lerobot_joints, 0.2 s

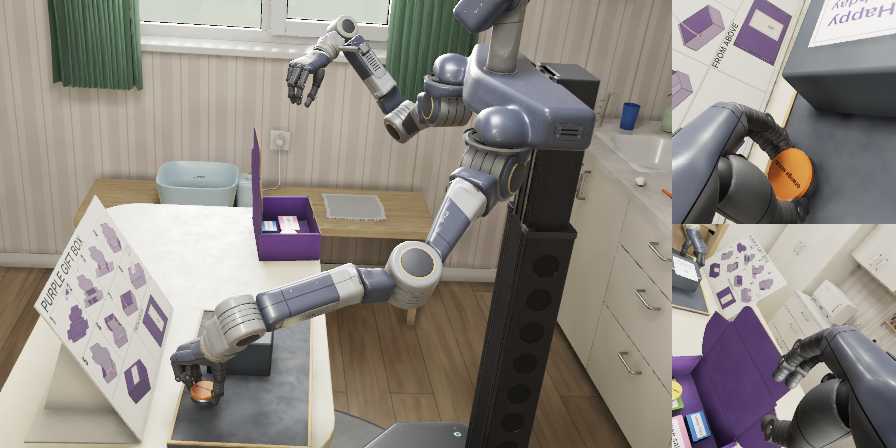R joints 78 67 -35 88 105 -101 -40, 421 -380 1177, 22 27 -94, 61 71 35, 34, tips 15 22 124, 23 71 125, 6 72 125, -10 40 65, -21 39 59. L joints 46 69 -66 26 96 -71 -80, 608 423 874, 0 0 -100, -66 75 0, 43, tips 15 -17 124, 24 -75 126, 6 -75 125, -10 -42 56, -22 -41 51. Torso joints 608. Base. Camera 519 1554 1747, -10 -90 -43, -99 7 7
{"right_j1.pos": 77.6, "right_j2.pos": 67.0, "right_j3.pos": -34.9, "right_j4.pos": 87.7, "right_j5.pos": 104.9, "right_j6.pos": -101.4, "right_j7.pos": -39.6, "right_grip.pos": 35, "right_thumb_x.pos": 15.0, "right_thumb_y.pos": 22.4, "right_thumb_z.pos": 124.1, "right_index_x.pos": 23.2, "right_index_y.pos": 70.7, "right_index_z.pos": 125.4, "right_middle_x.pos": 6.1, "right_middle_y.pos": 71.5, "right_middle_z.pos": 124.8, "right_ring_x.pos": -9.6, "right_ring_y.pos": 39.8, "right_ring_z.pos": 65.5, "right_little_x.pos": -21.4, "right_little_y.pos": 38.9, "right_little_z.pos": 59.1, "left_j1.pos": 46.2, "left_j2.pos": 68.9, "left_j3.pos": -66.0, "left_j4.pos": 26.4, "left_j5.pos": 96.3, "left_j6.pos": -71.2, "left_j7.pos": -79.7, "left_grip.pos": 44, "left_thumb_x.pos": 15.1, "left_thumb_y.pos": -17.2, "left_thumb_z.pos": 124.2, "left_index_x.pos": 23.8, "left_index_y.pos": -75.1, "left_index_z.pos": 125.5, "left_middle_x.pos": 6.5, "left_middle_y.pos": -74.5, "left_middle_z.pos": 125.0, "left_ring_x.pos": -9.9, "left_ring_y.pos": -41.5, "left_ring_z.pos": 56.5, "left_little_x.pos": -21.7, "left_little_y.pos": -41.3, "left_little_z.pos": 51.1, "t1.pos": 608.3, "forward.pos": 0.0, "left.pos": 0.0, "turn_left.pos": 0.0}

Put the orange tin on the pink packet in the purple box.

{"right_j1.pos": 77.6, "right_j2.pos": 66.9, "right_j3.pos": -34.8, "right_j4.pos": 87.8, "right_j5.pos": 105.0, "right_j6.pos": -101.4, "right_j7.pos": -39.6, "right_grip.pos": 35, "right_thumb_x.pos": 14.9, "right_thumb_y.pos": 22.7, "right_thumb_z.pos": 124.1, "right_index_x.pos": 23.2, "right_index_y.pos": 70.2, "right_index_z.pos": 125.4, "right_middle_x.pos": 6.0, "right_middle_y.pos": 71.5, "right_middle_z.pos": 124.8, "right_ring_x.pos": -9.6, "right_ring_y.pos": 39.8, "right_ring_z.pos": 65.6, "right_little_x.pos": -21.2, "right_little_y.pos": 38.9, "right_little_z.pos": 58.3, "left_j1.pos": 48.2, "left_j2.pos": 70.7, "left_j3.pos": -65.8, "left_j4.pos": 31.2, "left_j5.pos": 95.3, "left_j6.pos": -73.4, "left_j7.pos": -75.5, "left_grip.pos": 29, "left_thumb_x.pos": 15.9, "left_thumb_y.pos": -33.9, "left_thumb_z.pos": 121.3, "left_index_x.pos": 22.7, "left_index_y.pos": -65.8, "left_index_z.pos": 124.2, "left_middle_x.pos": 6.3, "left_middle_y.pos": -66.1, "left_middle_z.pos": 122.9, "left_ring_x.pos": -10.0, "left_ring_y.pos": -42.2, "left_ring_z.pos": 55.8, "left_little_x.pos": -21.6, "left_little_y.pos": -42.0, "left_little_z.pos": 50.4, "t1.pos": 608.3, "forward.pos": 0.0, "left.pos": 0.0, "turn_left.pos": 0.0}
